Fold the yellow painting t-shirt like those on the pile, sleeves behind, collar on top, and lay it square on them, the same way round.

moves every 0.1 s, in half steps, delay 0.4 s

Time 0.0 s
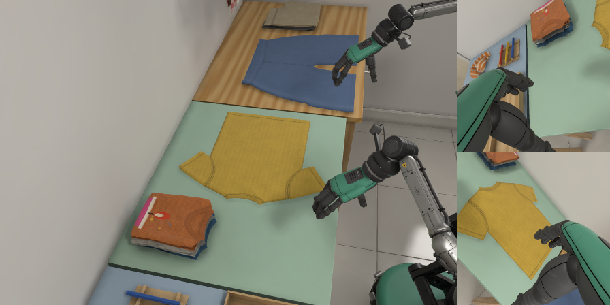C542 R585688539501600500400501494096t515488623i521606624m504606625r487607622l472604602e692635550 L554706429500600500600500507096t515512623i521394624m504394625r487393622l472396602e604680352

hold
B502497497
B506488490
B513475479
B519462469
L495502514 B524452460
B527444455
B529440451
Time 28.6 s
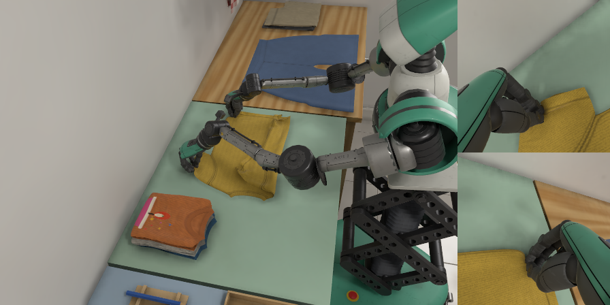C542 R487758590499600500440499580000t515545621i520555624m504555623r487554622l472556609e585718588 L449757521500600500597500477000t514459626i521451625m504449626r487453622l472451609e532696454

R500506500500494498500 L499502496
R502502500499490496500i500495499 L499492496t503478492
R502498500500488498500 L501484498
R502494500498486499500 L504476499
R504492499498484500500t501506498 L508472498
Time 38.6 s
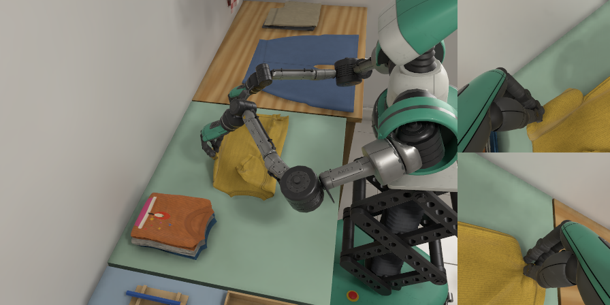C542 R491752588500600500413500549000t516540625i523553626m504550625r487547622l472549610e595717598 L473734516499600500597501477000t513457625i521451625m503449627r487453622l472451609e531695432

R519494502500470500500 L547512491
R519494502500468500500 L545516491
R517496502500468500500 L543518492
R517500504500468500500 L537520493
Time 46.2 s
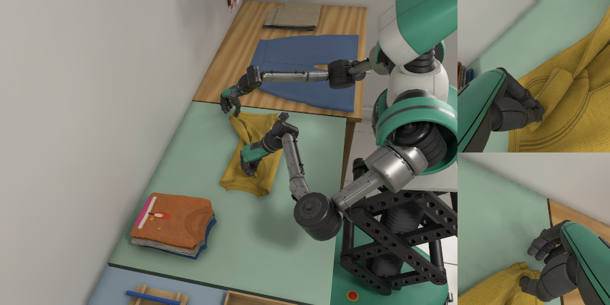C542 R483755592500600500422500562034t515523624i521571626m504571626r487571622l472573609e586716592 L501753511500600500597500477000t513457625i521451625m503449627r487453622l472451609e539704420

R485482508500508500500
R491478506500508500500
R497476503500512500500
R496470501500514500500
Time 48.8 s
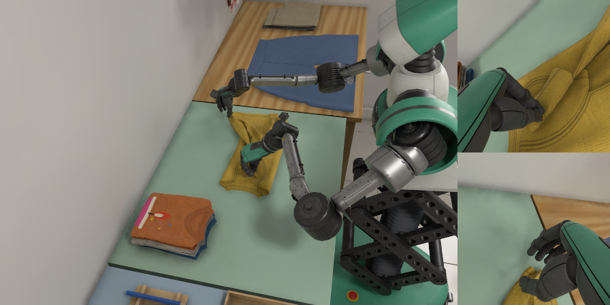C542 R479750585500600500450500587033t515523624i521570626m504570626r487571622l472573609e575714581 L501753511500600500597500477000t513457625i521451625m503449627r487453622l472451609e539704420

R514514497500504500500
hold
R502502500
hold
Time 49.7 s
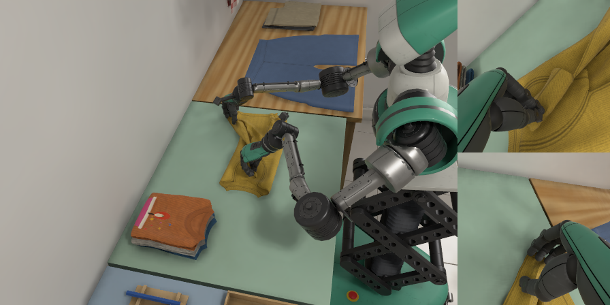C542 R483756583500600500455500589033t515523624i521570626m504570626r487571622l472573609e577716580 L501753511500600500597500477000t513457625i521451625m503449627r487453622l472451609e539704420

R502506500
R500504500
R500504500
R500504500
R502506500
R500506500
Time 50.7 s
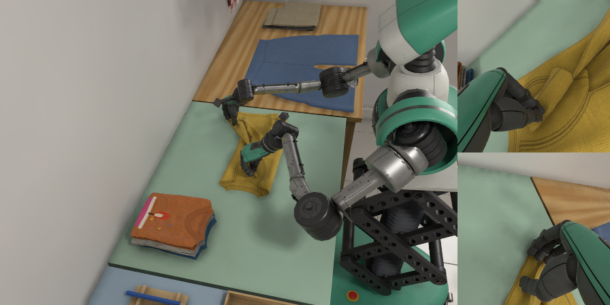C542 R483757583500600500455500589032t515523624i521570626m504570625r487571622l472573609e578717580 L501753511500600500597500477000t513457625i521451625m503449627r487453622l472451609e539704420

R503506495i500494500m500495500r500494500l500495500
R505506495t501505500i500494500m500495500r500494500l500495500
Rt501505500i500494500m500495500r500494500l500495500
R503506497t501505500i500493500m500495500r500494500l500495500
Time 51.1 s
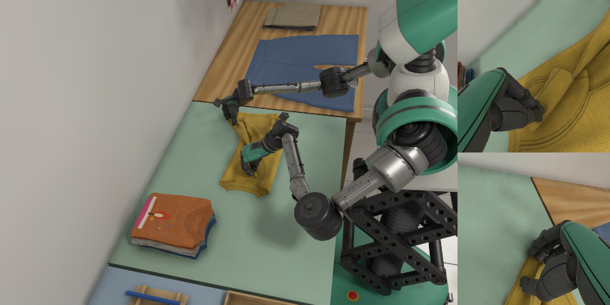C542 R483757583500600500455500589028t514524624i521567626m504567625r487568622l472571609e578717580 L501753511500600500597500477000t513457625i521451625m503449627r487453622l472451609e539704420

R503506495t500505500i500493499m500495500r500494500l500495500
R503506495t500505500i500493499m500495500r500494500l500495500
R503506495t500505500i500494500m500495500r500494499l500495500
R503506495t500506500i500495500m500495500r501493499l500495500
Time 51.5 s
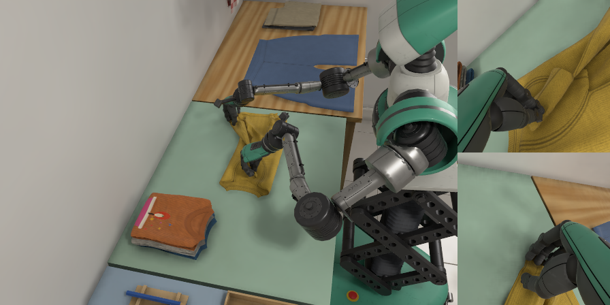C542 R484757582500600500455500589015t515530625i521558626m504560625r487560622l472563609e578717580 L501753511500600500597500477000t513457625i521451625m503449627r487453622l472451609e539704420

R503506495t500506500i500494499m500495500r501494500l500495500
R503506497t500507500i500495499m500495500r500495500l501495500
R503506497t501507500m500495500r500496500l501495500
R503506497t501503499m500494500l500495500
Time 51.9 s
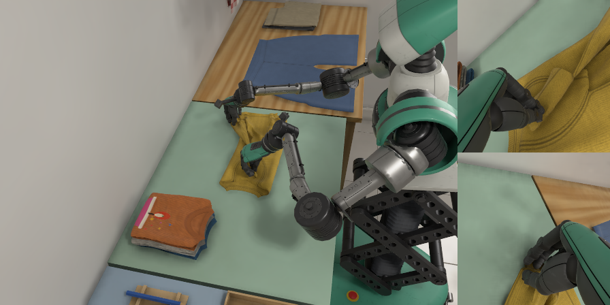C542 R484757581500600500455500589003t514535625i521551626m504554625r488552622l472557609e578718579 L501753511500600500597500477000t513457625i521451625m503449627r487453622l472451609e539704420

Rt501512497i499494498m500496498l500496500
Rt502524491i498488495m501494496
Rt504534486i497483493m501492495
Rt504536483i497482491m501490495
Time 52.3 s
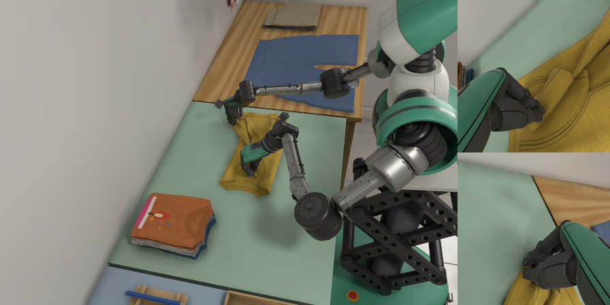C542 R484757581500600500455500589000t515536626i522550626m504552627r488547622l472551609e578718579 L501753511500600500597500477000t513457625i521451625m503449627r487453622l472451609e539704420

Rt504534484
hold
hold
R500498502i497480491
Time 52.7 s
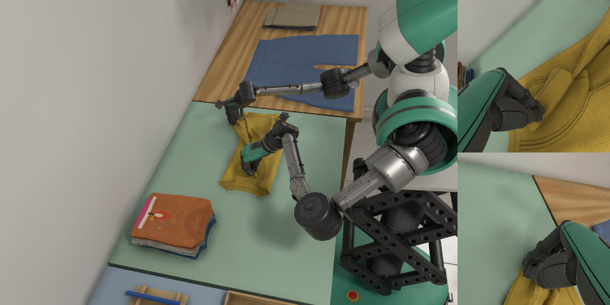C542 R484757580500600500455500589000t515539625i522550625m504550625r488547622l472549609e578718579 L501753511500600500597500477000t513457625i521451625m503449627r487453622l472451609e539704420

R500494502
R501486504
R503480503
R501474504
R501474504
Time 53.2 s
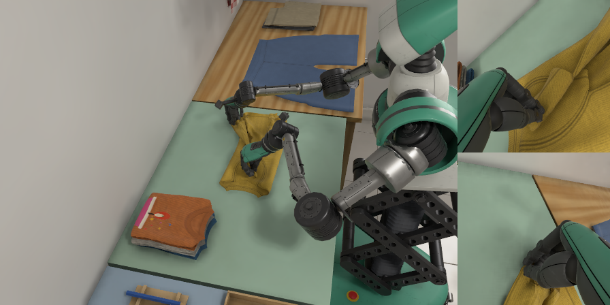C542 R484757581500600500455500589000t515540625i522550626m503550625r488547622l472549609e578718579 L501753511500600500597500477000t513457625i521451625m503449627r487453622l472451609e539704420

R501472506
R504474507
R508474506
R514476505
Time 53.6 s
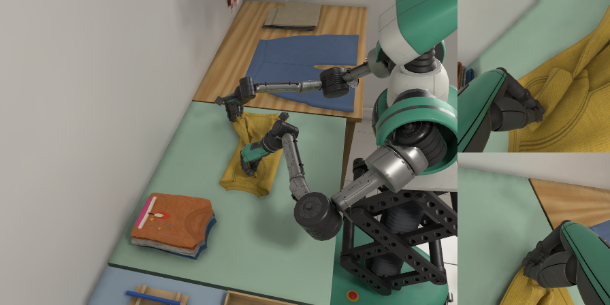C542 R485753581500600500455500589000t515540625i523550626m503549625r488547622l472549609e578717580 L501753511500600500597500477000t513457625i521451625m503449627r487453622l472451609e539704420

R517478504
R520482505
R522484505
R521486503
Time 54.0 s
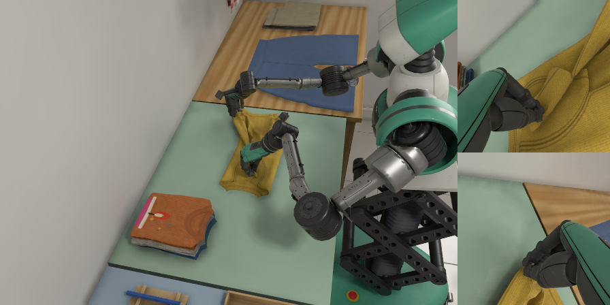C542 R487747583500600500455500589000t515540625i523550626m503549625r488547622l472549609e578716582 L501753511500600500597500477000t513457625i521451625m503449627r487453622l472451609e539704420

R519490504
R515492503
hold
hold
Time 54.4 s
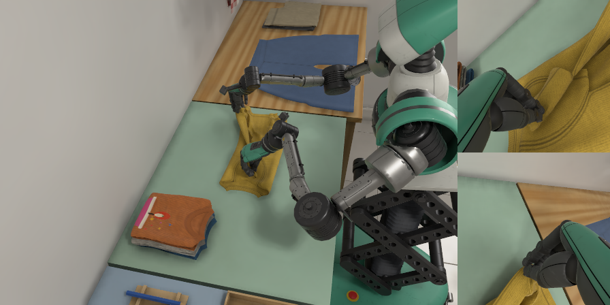C542 R490744583500600500455500589000t515540625i523550626m503549625r488547622l472549609e581717584 L501753511500600500597500477000t513457625i521451625m503449627r487453622l472451609e539704420

hold
R500498500
hold
hold
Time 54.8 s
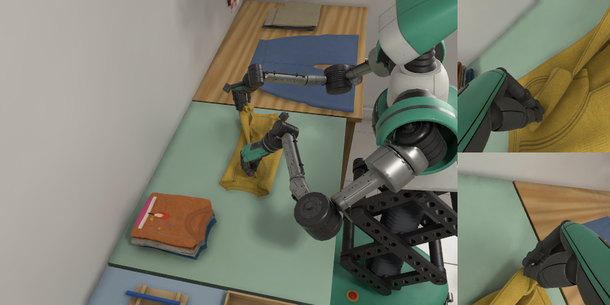C542 R492743584500600500455500589000t515540625i523550626m503549625r488547622l472549609e582718585 L501753511500600500597500477000t513457625i521451625m503449627r487453622l472451609e539704420

R504500501500494500500
R508500500500488500500
R512500499500482500500
R516500498500478500500
R518500498500472502500
R522502499500468500500e540500536
R522502499500464500500
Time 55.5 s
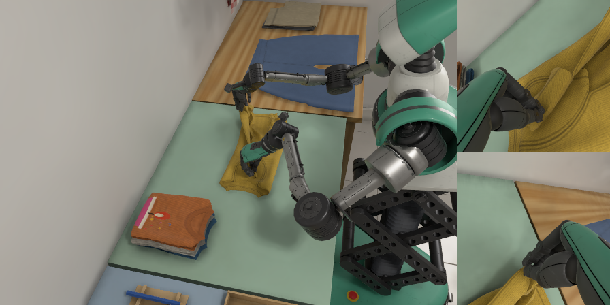C542 R494743584500600500449500586000t515540625i523550626m503549625r488547622l472549609e585718587 L501753511500600500597500477000t513457625i521451625m503449627r487453622l472451609e539704420

R522504499500462500500
R522504497500460500500
R522504497500460500500
R522508497500460500500
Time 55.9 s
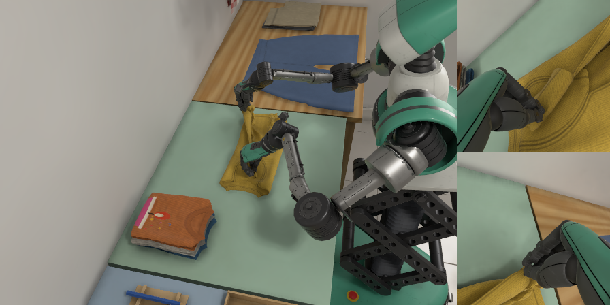C542 R498743583500600500431500573000t515540625i523550625m503550625r488547622l472549609e592718594 L501753511500600500597500477000t513457625i521451625m503449627r487453622l472451609e539704420

R519512495500460500500
R517514496498462500500
R516514498498464500500
R514516499500468500500
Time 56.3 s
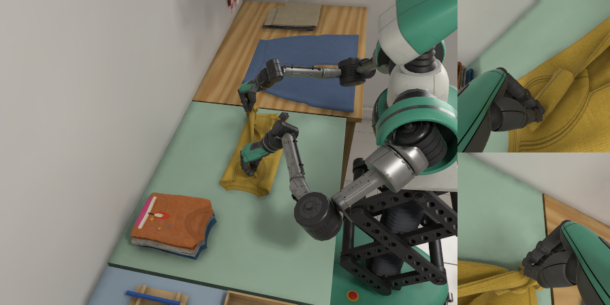C542 R501744583500600501416500554000t514540625i523549625m503550625r488547622l472549609e600718600 L501753511500600500597500477000t513457625i521451625m503449627r487453622l472451609e539704420

R512516497500472500500
R510514498500478500500
R508510498500482500500
R506506499500488500500
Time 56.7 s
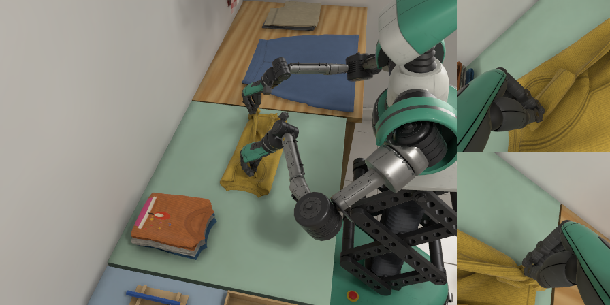C542 R505747582500600500405500530000t514541625i523549625m503550625r488547622l472549609e607716604 L501753511500600500597500477000t513457625i521451625m503449627r487453622l472451609e539704420

hold
hold
hold
R499502502
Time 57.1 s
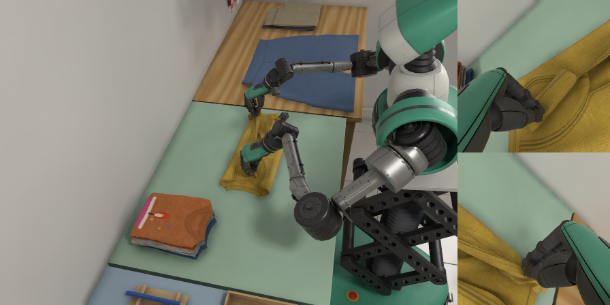C542 R507750581500600500401500515000t514541625i523549625m503550626r488547622l472549609e610715606 L501753511500600500597500477000t513457625i521451625m503449627r487453622l472451609e539704420

R497506503
R494508501
R492510502
R493512504
R493512504
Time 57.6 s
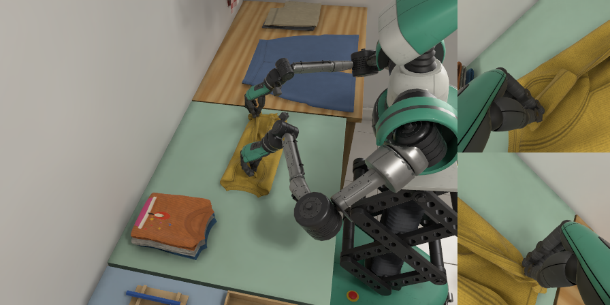C542 R507750581500600500401500514000t514541625i523549625m503550626r488547622l472549609e610715606 L501753511500600500597500477000t513457625i521451625m503449627r487453622l472451609e539704420

R494510501
R494508501
hold
hold
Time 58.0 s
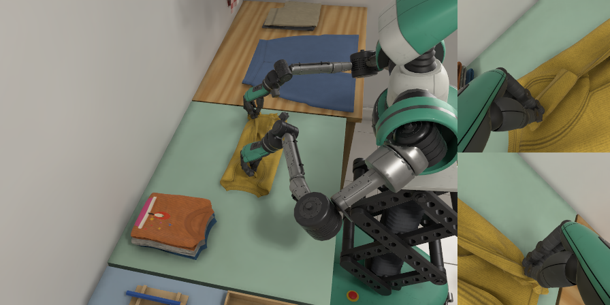C542 R505753582500600500401500514000t514541625i523549625m503550626r488547622l472549609e609716605 L501753511500600500597500477000t513457625i521451625m503449627r487453622l472451609e539704420

hold
Rt504528487i497486493m502494496r500502500l499502500 Lt503483494i499504498m501505497r500498500l500498501
Rt503510495i498500499m501505499r500507500l498508501 Lt502498498i500494500m501495498r500493500l498491501
Rt502488499i500517500m501515500r499524502l499519501 L502502500t502514500i500482500m501485499r499476502l499480501
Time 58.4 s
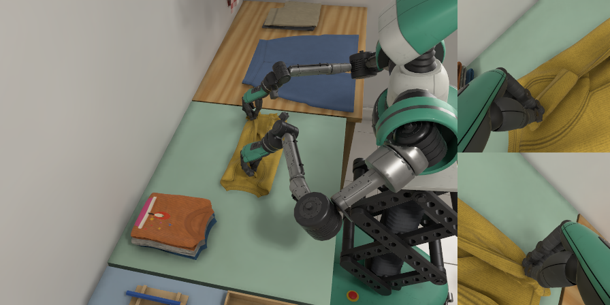C542 R504754582500600500401500514000t514541625i523549625m503550626r488547622l472549609e609716605 L501753511500600500597500477000t513457625i521451625m503449627r487453622l472451609e539704420

R502500500t503480500i500520500m500519500r500520501l500521500 Lt501523500i501480499m501482500r499477500l500478500
Rt502477501i500519499m500516500r500517500l501514499 Lt501520500i500484500m501488500r501484500l502486499
R502500500t500487501i500510500m500508500r500507498l501507499 L502500501t500511499m500492499r501494499l502493499
R502500501498500499500t500496500i500503500r500503499l501504499
R504500501l501503500 L504500501m500497500
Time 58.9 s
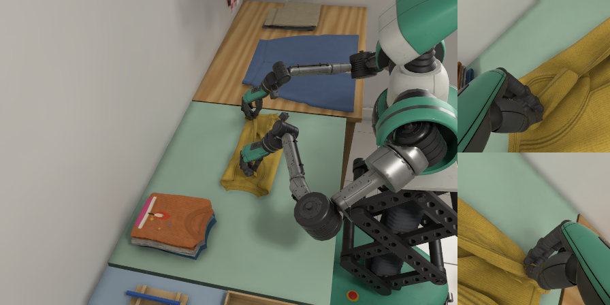C542 R504754582500600500401500514008t515537623i521559626m504561625r487562623l471562610e609716605 L502753511500600500597500477008t515462625i521440625m504439625r487437623l470436611e540704420

R508498500500500500500t500501500 L508498500
R512498499 L514498499
R518498500500496500500 L520500497
R521498501500494500500 L524500496
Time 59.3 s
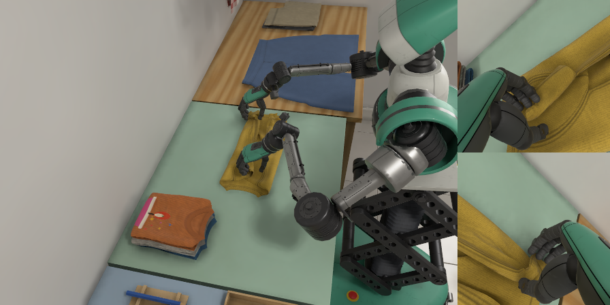C542 R505754583501600499401501514037t515520624i521573625m504573626r487573622l472574609e609716605 L502753511500600500597500477035t515478624i521428626m504428625r488427622l473426609e540705420

R523498503500494500500 L526500498
R525498500500494500500 L526498498
R525498502500494500500 L526498498
R527496502500494500500 L526498498
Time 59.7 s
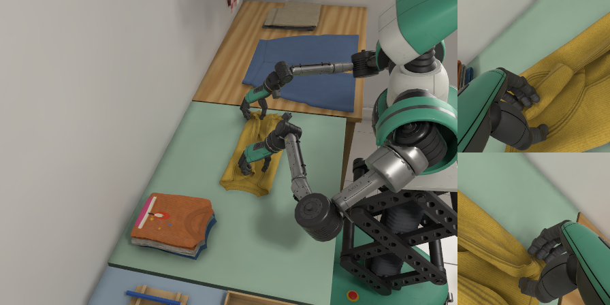C542 R508754582500600500401500513037t515521624i521573625m504573626r487573622l472575609e612715606 L505753510500600500597500477036t515478624i521428626m504427625r487427622l473425609e540705419

R527492502500494500500 L528496497
R527490500500494500500 L530492497
R521486503500492500500 L528488497
R516482506500490500500 L524486498
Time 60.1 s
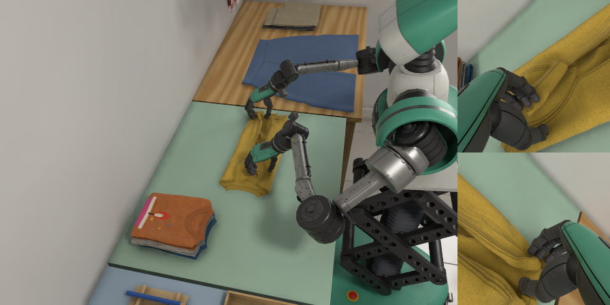C542 R512754583500600500400500509037t515521624i521573625m504573626r487573622l472575609e617713609 L510753510500600500597500477036t515478624i521428626m504427625r487427622l473425609e541706418

R509478510500486500500 L518482498498502500500
R505474511500484498500 L516474498498506500500e493486496
R501464514500482500500 L514466499500510500500
R501458514500482500500 L512458499500514500500
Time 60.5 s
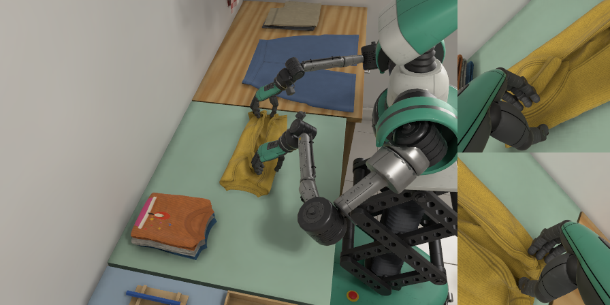C542 R518751583500600500400500503037t515521624i521573625m504573626r487573622l472575609e622709612 L516751510500600500597500477036t515478624i521428626m504427625r487427622l473425609e542707418

R502454516500478500500 L510452500500516500500
R500452516498478500500 L506450501500516500500
R499468513498484500500 L504466501500512498500
R499486504
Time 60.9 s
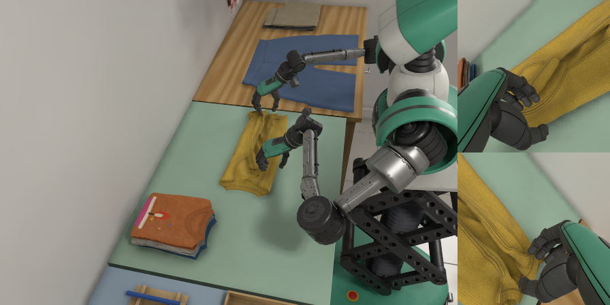C542 R518744586500600500400500491037t515521624i521572625m504573626r487573622l472575609e622704615 L519745509500600500596500471036t515478624i521428626m504427625r487427622l473425609e541704417

L500498500
hold
hold
R496500501502494500500 L502498508500504500500
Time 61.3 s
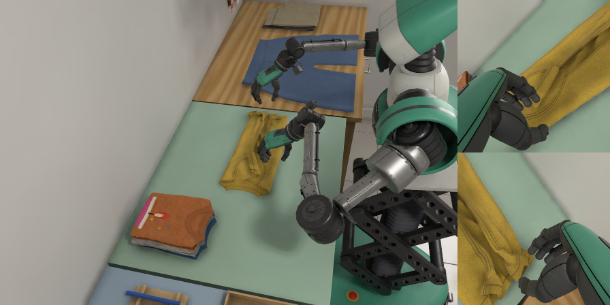C542 R518738588500600499402500479037t515521624i521572625m504573626r487573622l472575609e622701617 L520738509500600500593500463036t515478624i521428626m504427625r487427622l473425609e540701415

R492500500502484500500 L504498517500510500500
R488500501500476500500 L505498528500514500500
R486500501500472500500 L505498530500518500500
R484500500500470500500 L507496535500520502500
R482500500500466500500 L507496539502524501500
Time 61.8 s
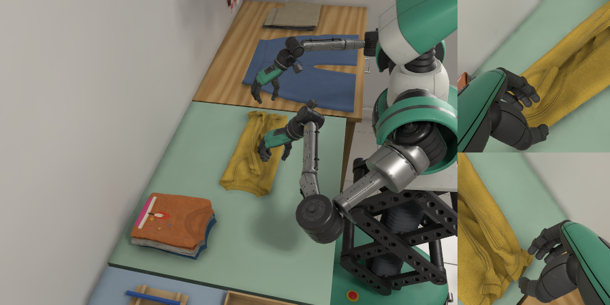C542 R517738588500600500403500475037t515521624i521572625m504573626r487573622l472575609e621701617 L521738511500600500592500460036t515478624i521428626m504427625r487427622l473425609e539701416

R480500501500464500500 L508496543502526500500e487494524
R478500501500462500500 L507496548500528500500e486492526
R478502501500460500500 L508496551500530500500e485494532
R480502501500458500500 L509496555500532500500e488496534
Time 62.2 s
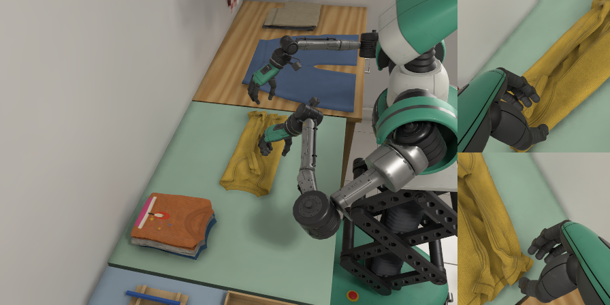C542 R515738588500600500409500458037t515521624i521572625m504573626r487573622l472575609e616702615 L522737517500600499587500450036t515478624i521428626m504427625r487427622l473425609e538701421

R482502500502460500500 L512498557502534500500
R482500500502462501500 L510496559502534501500
R484502500500464500500 L511498561502534501500
R485502499500468500500 L511498563500536500500
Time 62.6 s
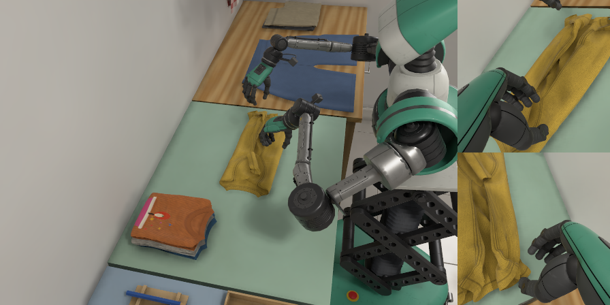C542 R510739589501600500426500432037t515521624i521572625m504573626r487573622l472575609e607704613 L523737528500600499573500431036t515478624i521428626m504427625r487427622l473425609e535700427

R489504498500472500500 L512500565500536500500
R491504498500476500500 L512500565502536500500
R493506498500478500500 L511500563502536500500
R495506497500480500500 L511502561502536500500
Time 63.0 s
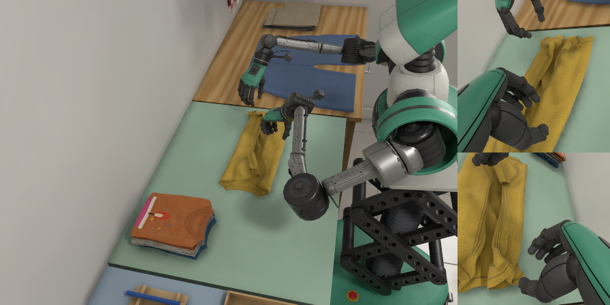C542 R506739589501600500446500416037t515521624i521572625m504573626r487573622l472575609e598704609 L525737541500600500554500416036t515478624i521428626m504427625r487427622l473425609e533700436

R495508497500482500500 L509506562500536502500
R495512497500484500500 L509512562500534502500
R495514497500486500500 L510514559502532500500e503492555
R498514499502486500500 L509518555502532500500
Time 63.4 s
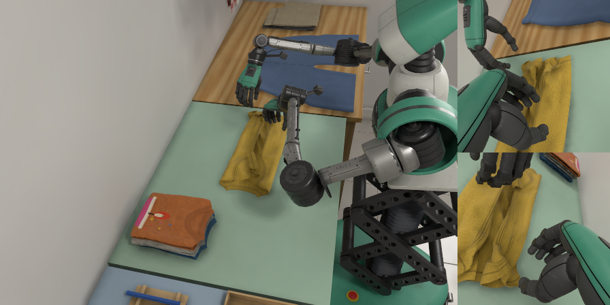C542 R505740588500600500460500408037t515521624i521572625m504573626r487573622l472575609e593704607 L528737554500600500531500405036t515478624i521428626m504427625r487427622l473425609e532698447

R498512499502488500500 L508518551502530501500
R498512499500492500500 L508520550500528502500
R499512496500494500500 L507520546500524500500
R500512498500494500500 L506518542500522500500e514490548
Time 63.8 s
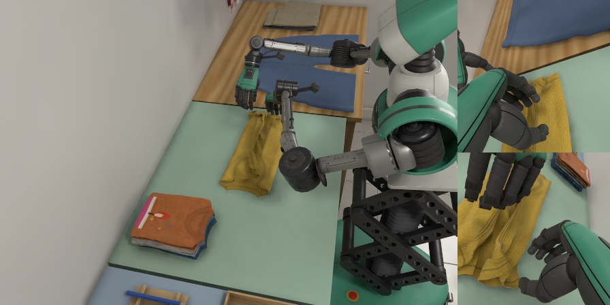C542 R504743588501600500470500405037t515521624i521572625m504573626r487573622l472575609e589704605 L529740566500600500508500400036t515478624i521428626m504427625r487427622l473425609e533697458

R500510498 L507518535502520500500e508480541
R500510498 L506514532502518501500e507476537
R500510498 L504514526500514500500e508484535
R500506498 L503510522500512500500e509488531
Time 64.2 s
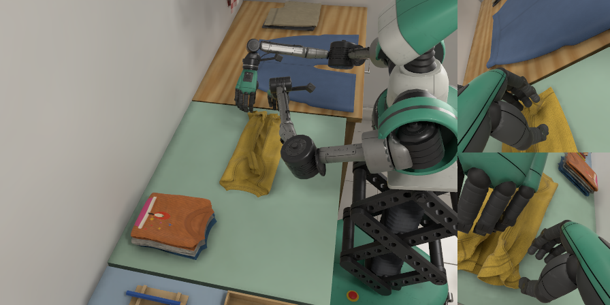C542 R504745588501600500475501403037t515521624i521572625m504573626r487573622l472575609e587704604 L530744574500600500491500400036t515478624i521428626m504427625r487427622l473425609e536697469

R500504500500498500500 L501506512
hold
L500500500
R501498498
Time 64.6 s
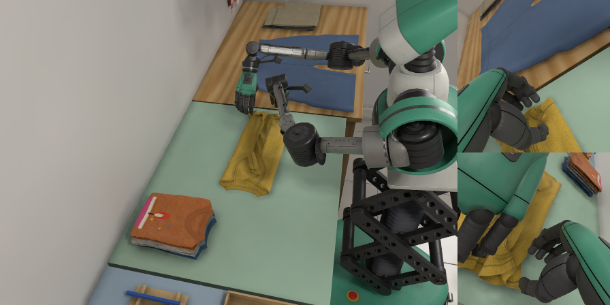C542 R503747587501600500476500403037t515521624i521572625m504573626r487573622l472575609e587704603 L531747581500600500480500402036t515478624i521428626m504427625r487427622l473425609e537693476

hold
hold
R504502499 L501502498
R507504496 L501506498
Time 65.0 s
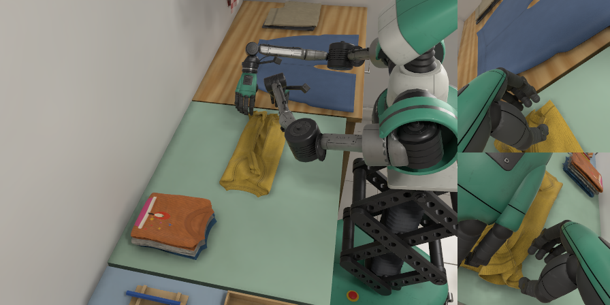C542 R503748587501600500477500403037t515521624i521572625m504573626r487573622l472575609e587704603 L531747582500600500478500403036t515478624i521428626m504427625r487427622l473425609e538692477

R511508495500500502500 L501512496500502500500
R512510497 L499516496
R512516497 L499518496
R508516498 L499518496
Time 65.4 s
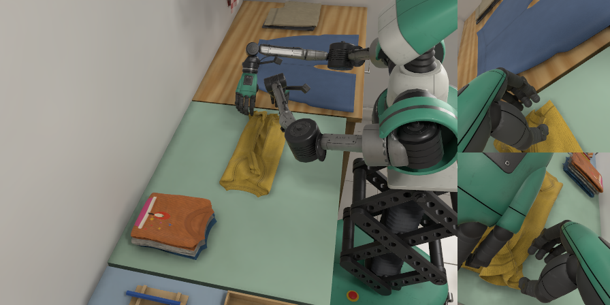C542 R504748587501600500477500403037t515521624i521572625m504573626r487573622l472575609e588705603 L532748582500600500478500403036t515478624i521428626m504427625r487427622l473425609e538693477

R506518499 L501518496
R502518500 L501518496
R502516500 L501514498
R500512498 L500510498
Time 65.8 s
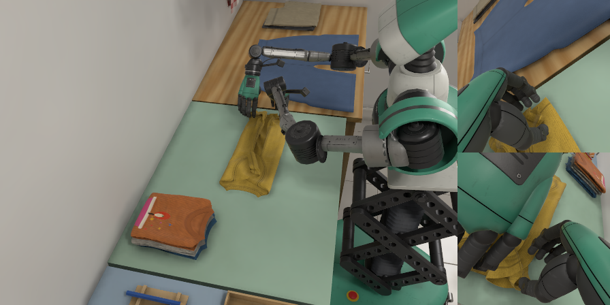C542 R506751586500600501477500403037t515521624i521572625m504573626r487573622l472575609e590706604 L531752581500600500477500403036t515478624i521428626m504427625r487427622l473425609e538695476

R500508500
hold
hold
hold
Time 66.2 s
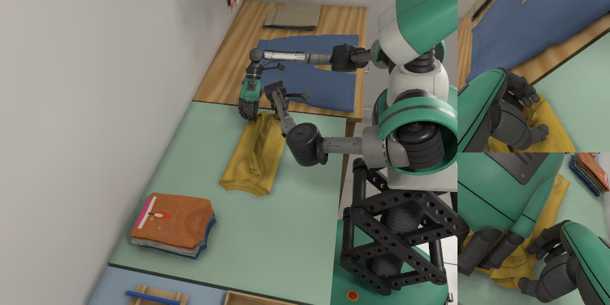C542 R506754586500600501477500403037t515521624i521572625m504573626r487573622l472575609e591707603 L531754580500600500477500403036t515478624i521428626m504427625r487427622l473425609e539696476

L500502500
R500502500 L500504500
R500504500 L502506500
R502506500 L502506500
R502506500 L500506500
R500506500 L500506500
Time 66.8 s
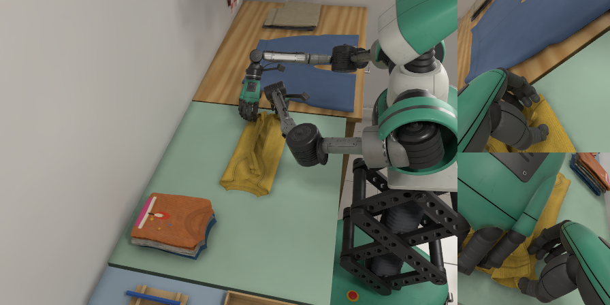C542 R506755586500600501477500403037t515521624i521572625m504573626r487573622l472575609e591707603 L531755580500600500477500403036t515478624i521428626m504427625r487427622l473425609e539696476

R500506500 L500506500
R500506498 L500506500
R502506500 L500506500
L500506498
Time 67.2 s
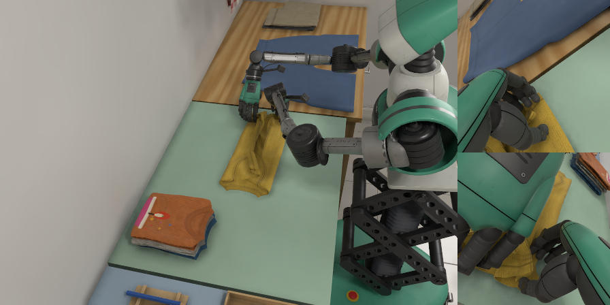C542 R506756586500600500477500403037t515521624i521572625m504573626r487573622l472575609e591708603 L532756580500600500477500403036t515478624i521428626m504427625r487427622l473425609e539697476

L500506498
R500506500 Li500499500
hold
hold
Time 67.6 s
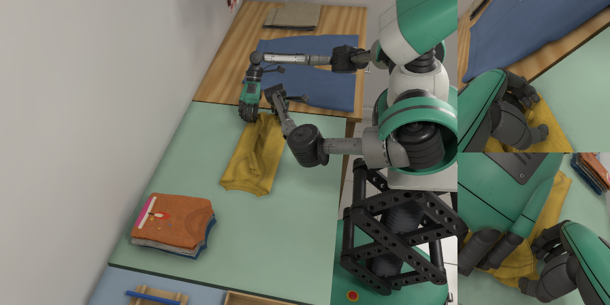C542 R506757586499600500477500403037t515521624i521572625m504573626r487573622l472575609e591708603 L532757580500600501477501403036t515478624i521428626m504428625r488427622l473425609e540697476

Rt499501500 Lm499500501r500500499
Rt500503500i500498500m500497500r500497500l500498500 Lt500498501i500503500m500502501r500504499l500502500
R500504498t500505500i500496500m500494500r500495500l500496500 Lt500496500i500505500m500504500r500505500l500504500
R499506496t500505500r500495500l500496500 L497506495t500495500i500506500m500505500
R499506494t500505500i500496500m500494500r500495500l500495500 Lt500494500i500506500m500505500r500504500l500504500
R499506494t500504500i500496500m500494500r500495500l500495500 L496506493t500495500i500506500m500504500r500505500l500505500
R499506494t500505500i500496500m500494500r500495500l500495500 L499506494t500495500i500506500m500504501r500505500l500505500
